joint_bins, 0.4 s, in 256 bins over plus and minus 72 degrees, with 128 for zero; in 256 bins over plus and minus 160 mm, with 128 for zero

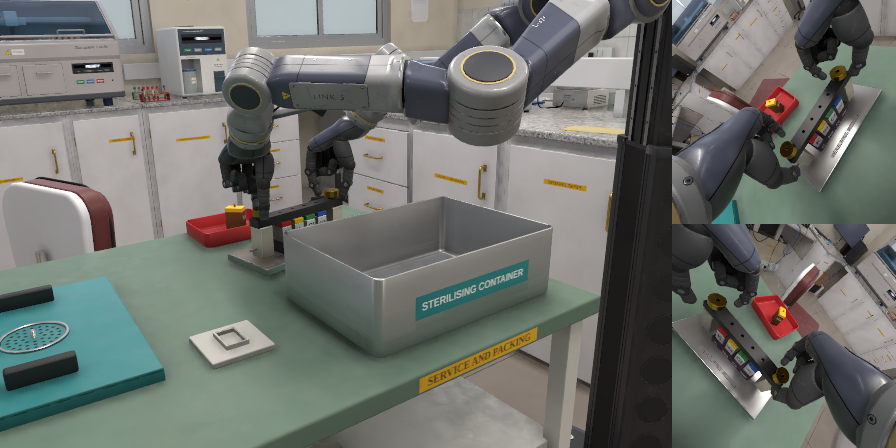R joints -11 55 -64 74 10 -104 91, 505 67 97, 1 0 -100, 90 -44 1, 21, tips 14 22 124, 15 72 126, 7 44 71, -10 41 62, -21 39 56. L joints 32 66 -64 50 88 -74 -64, 615 181 97, 0 0 -100, -32 95 0, 34, tips 16 -13 124, 15 -81 125, 6 -45 70, -10 -41 62, -21 -40 57. Torso joints 674. Base. Camera 464 1079 347, 3 -95 -30, -100 -2 -3

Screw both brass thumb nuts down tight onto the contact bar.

132 127 126 132 129 132 121 54 128 128 128 128 128 128 128 128 129 128 128 130 128 128 129 129 130 129 130 128 126 130 86 128 128 128 128 128 128 128 129 130 128 128 129 128 129 129 128 128 128 128
